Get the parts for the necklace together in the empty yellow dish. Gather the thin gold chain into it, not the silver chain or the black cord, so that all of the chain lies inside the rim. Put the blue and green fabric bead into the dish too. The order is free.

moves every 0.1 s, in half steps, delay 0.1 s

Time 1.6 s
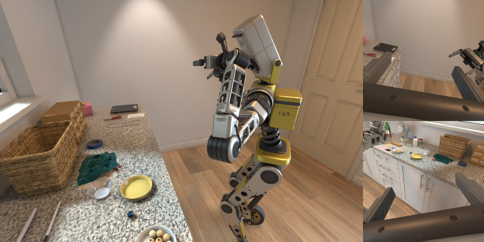C524 R556553525441524423420471552110e624600586 L531518454466513593594503534110e534571366

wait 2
Le487504511
Le480506516
L498502502e480506518
L490506503498496498500e482506514
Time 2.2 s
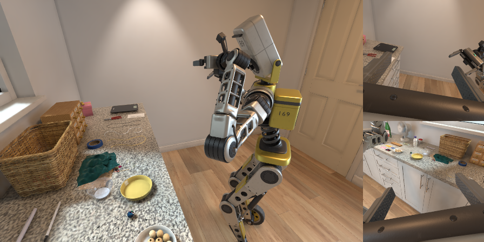C524 R556553525441524423420471552110e623600586 L530518454466513593594503534110e531572368

L479514504498492496500e489510511
L459526508497484492500e498508504
L438540512495478487500e506510497
L422550516495472487500e513506491
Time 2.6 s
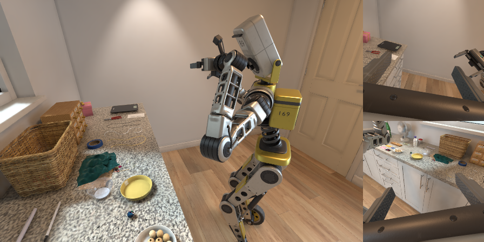C524 R556553525441524423420471552110e624600586 L525521455460515590591501540110e530573370

L414558517493468485500e513498487
L410560517494468483500
L410562517494468483500
L412566515494466483500e496474500
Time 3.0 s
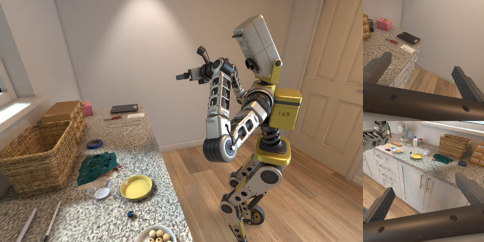C524 R556553525441524423420471552110e623600586 L507533459443525579580493560110e532573367

L416566514493466485500e465504533
L418566514493466485500
L422568512494466483500
L427570511494466483500
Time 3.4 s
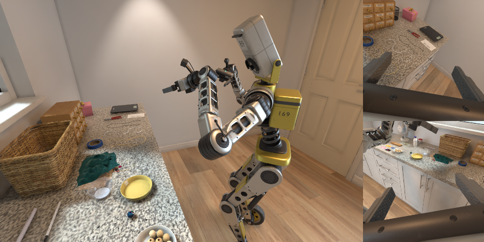C524 R556553525441524423420471553110e623600586 L486550463428538559559488580110e525574375

L429572511494466483500
L431572509494466483500
L435574507494466483500
L439574508494466483500
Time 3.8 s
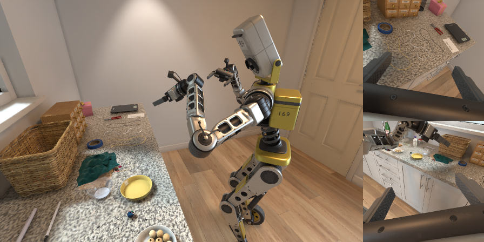C524 R556553525441524423420470553110e623600586 L473564465422548540538486591110e519579384

L441576508492466483500
L441580508492468483500
L441582508493468485500
L441586506493466485500e483502547
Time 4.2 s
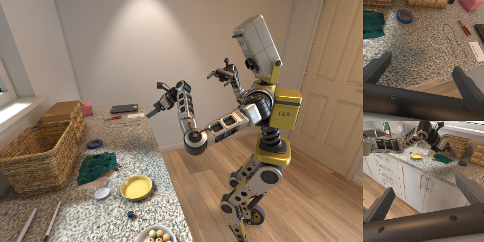C524 R556553525441524423420471553110e623600586 L459581467422560517513488599110e515584397

L443588508494466483500e480480542
L447586507494468483500e479472544
L451586505494468483500e481474550
L459578504495470485500e484484555
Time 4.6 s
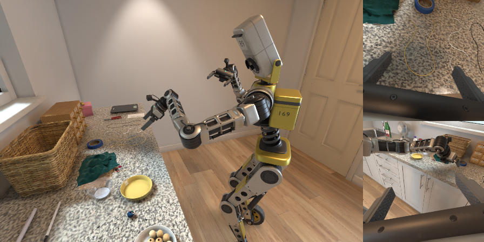C524 R556553525441524423420471553110e624600586 L446602469430571492483495598110e510581410

L468566503495474487500e491492551
L480546502497482492500e494496540
L490528501498490496500
L496514502500496498500
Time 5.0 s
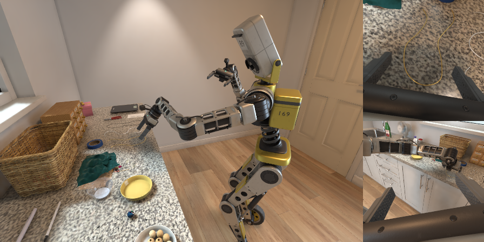C524 R556553525441524423420470552110e623600586 L440615470438575478466500594110e508580419

hold
hold
hold
L498502500
L498504502
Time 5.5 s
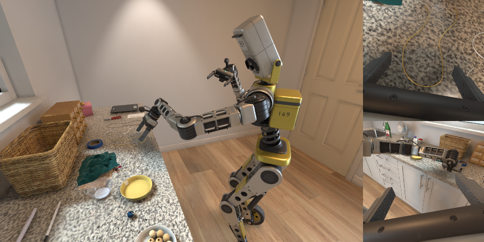C524 R556553525441524423420471552110e623600586 L439616470439576477465500594110e508580419

L498508504
L496510504
L496510502
L498510502
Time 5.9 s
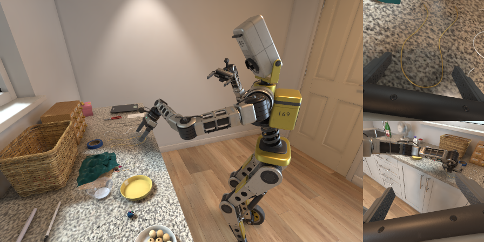C524 R556553525441524423420471552110e623600586 L439618470439576477465500594110e508581420

L498510502
L498510502
L500510500
L500510500
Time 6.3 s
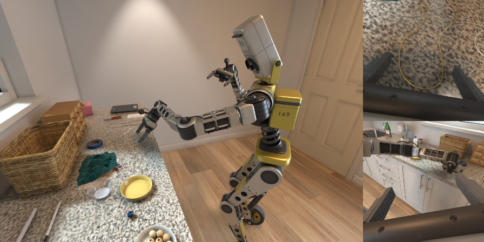C524 R556553525441524423420471552110e623600586 L438620471439576477465500594110e508582421

L500512500
L500512500500498498500
L500510500
L500510500
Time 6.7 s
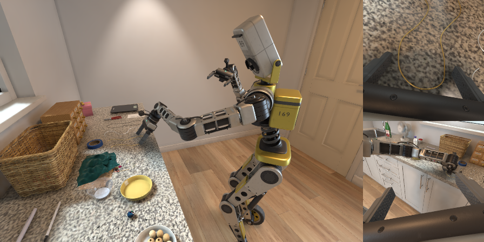C524 R556553525441524423420471552110e623600586 L438623471440576477465500594110e509583422

L500512500
L500502500500500500500
hold
hold
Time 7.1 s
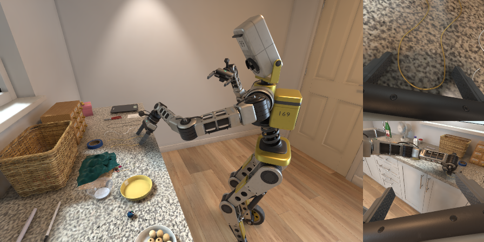C524 R556553525441524423420471552110e623600586 L438623471439576477465500594110e509583421

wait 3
L500504500
L500506500
hold
hold
L500508500500500498460
L500508500500500498460
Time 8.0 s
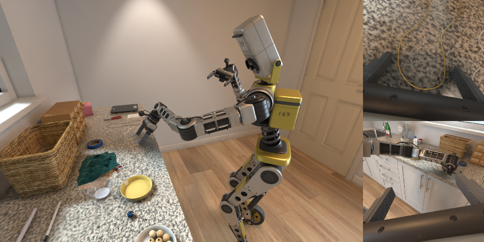C524 R556553525441524423420470552110e623600586 L438623471439576477465500594093e509583422

L500508500500500500460
L500508502500500500490
L498508502500500498460
L498508500500500498460
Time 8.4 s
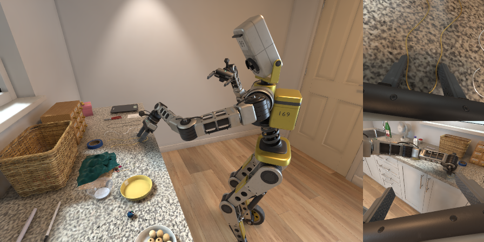C524 R556553525441524423420470552110e623600586 L438623471439576477465500594056e509583421

L498508498500500500460
L499508494500500500500
hold
L498508496
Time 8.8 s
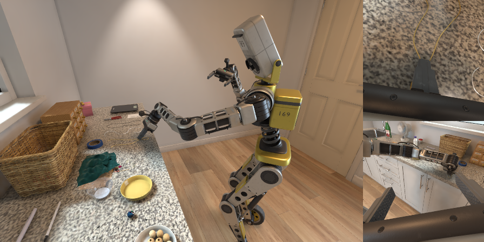C524 R556552525441524423420470552110e623600586 L438623471439576477465500594000e509583422

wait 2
L498500496
L499488494
L501468492
L505448492
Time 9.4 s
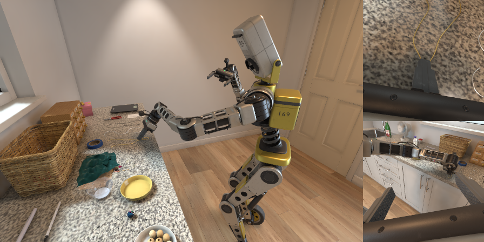C524 R556553525441524423420471552110e623600586 L438621470439576477465500594000e508581420

L505428490
L503414488
L506406484e491446485
L506402484e494440483
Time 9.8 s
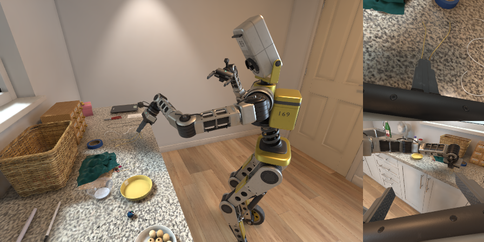C524 R556553525441524423420471552110e623600586 L439605468439576477465500594000e507573417

L506400482
L508402479e497444488
L509406469500500498500e502442478
L513412455
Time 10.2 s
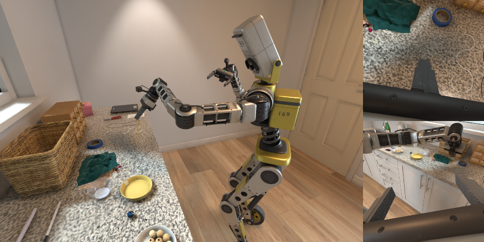C524 R556553525441524423420471552110e623600586 L441585464439576477465500594000e506564415

L516426439
L518442423
L519460411498500502500
L522476406
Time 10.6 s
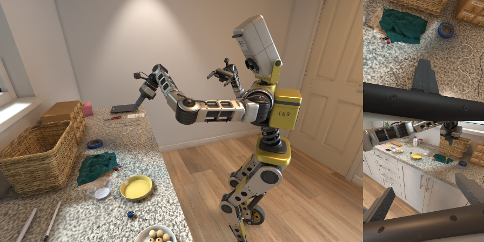C524 R556553525441524423420471552110e623600586 L444569451440576478465500594000e508556405

L522490402
L522498402500498502500
L520500402
L522500402
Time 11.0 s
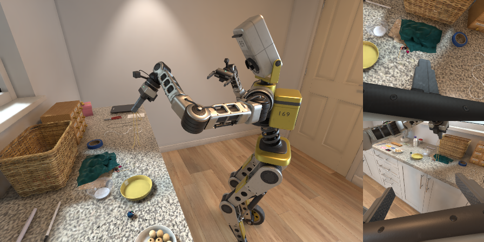C524 R556553525441524423420471552110e623600586 L448565430438575477465500594000e515557387

L522500400
L522500402500500500500
L522500402
L522500402498500502500
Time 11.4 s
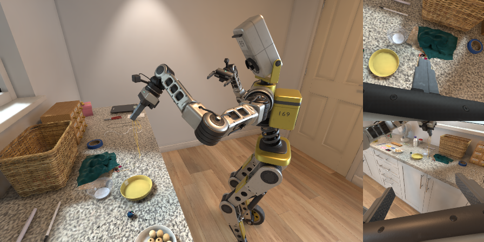C524 R556553525441524423420471552110e623600586 L454565405438575477465500594000e531559368

L522502406
L519500411
L516498425
L514500441
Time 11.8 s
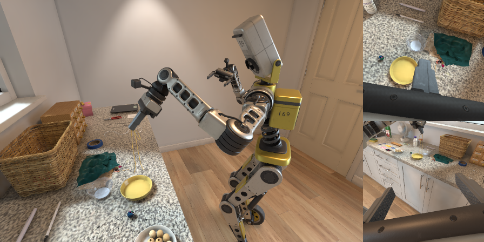C524 R556553525441524423420471552110e623600586 L457565387437574476465501594000e541559360

L508500461500500502500
L504500476
hold
hold
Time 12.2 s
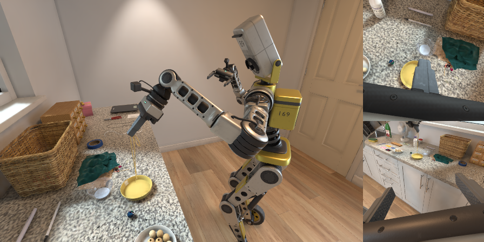C524 R556553525441524423420471552110e623600586 L460565377437574476465500594000e548559356

L500500500
hold
hold
hold
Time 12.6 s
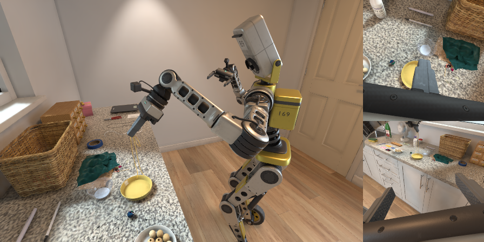C524 R556553525441524423420471552110e623600586 L460565377437574476465500594000e548559356

hold
hold
hold
hold
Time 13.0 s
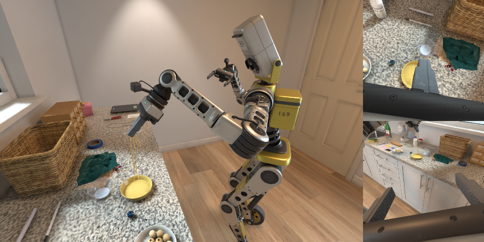C524 R556553525441524423420471552110e623600586 L460565377437574476465500594000e548559356

hold
hold
hold
hold
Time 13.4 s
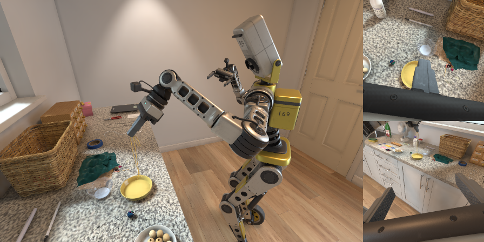C524 R556553525441524423420471552110e623600586 L460565377437574476465500594000e548559356

hold
hold
hold
hold
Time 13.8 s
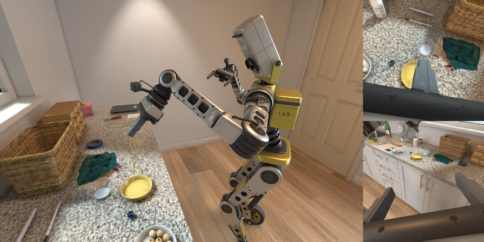C524 R556553525441524423420471552110e623600586 L460565377437574476465500594000e548559356

hold
hold
L500508500
L500516500
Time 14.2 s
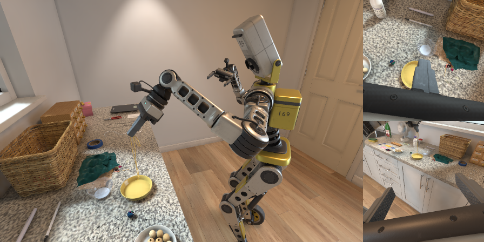C524 R556553525441524423420471552110e623600586 L460565377437574476465500594000e548559356

L500530500500500498500
L500544500
L498558500502500498500
L498568498502500496500
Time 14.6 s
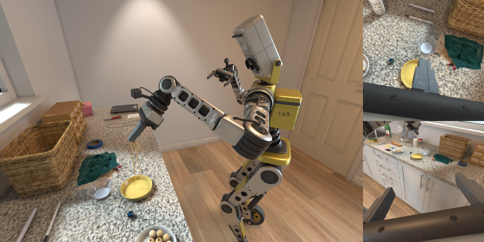C524 R556553525441524423420471552110e623600586 L459572377437574476465501594000e550559355

L500572498
L500572498500500496500
L500574500
L498574500502500498500
